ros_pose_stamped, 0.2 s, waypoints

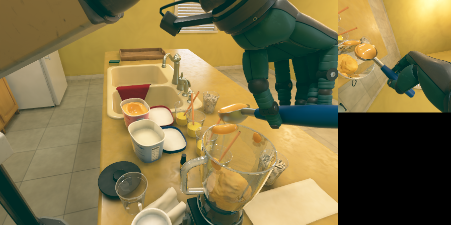R 851 321 1352, 41 -18 -89, 48 87 4, 17, tips 15 29 122, 21 61 122, 4 60 123, -12 57 119, -27 56 107. Camera 818 62 1480, -40 74 -54, 87 49 3
pose: {position: {x: 0.8515, y: 0.3210, z: 1.3518}, orientation: {x: 0.248, y: 0.940, z: -0.037, w: 0.230}}
gripper: {position: 0.0168}
thumb: {thumb_x: 0.0153, thumb_y: 0.0285, thumb_z: 0.1222}
index: {index_x: 0.0206, index_y: 0.0609, index_z: 0.1224}
middle: {middle_x: 0.0040, middle_y: 0.0597, middle_z: 0.1228}
ring: {ring_x: -0.0122, ring_y: 0.0566, ring_z: 0.1195}
little: {little_x: -0.0274, little_y: 0.0557, little_z: 0.1073}

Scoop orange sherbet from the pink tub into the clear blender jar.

pose: {position: {x: 0.8514, y: 0.3210, z: 1.3522}, orientation: {x: 0.248, y: 0.941, z: -0.037, w: 0.229}}
gripper: {position: 0.0016}
thumb: {thumb_x: 0.0144, thumb_y: 0.0616, thumb_z: 0.1072}
index: {index_x: 0.0204, index_y: 0.0416, index_z: 0.1156}
middle: {middle_x: 0.0046, middle_y: 0.0511, middle_z: 0.1191}
ring: {ring_x: -0.0113, ring_y: 0.0489, ring_z: 0.1164}
little: {little_x: -0.0274, little_y: 0.0556, little_z: 0.1074}
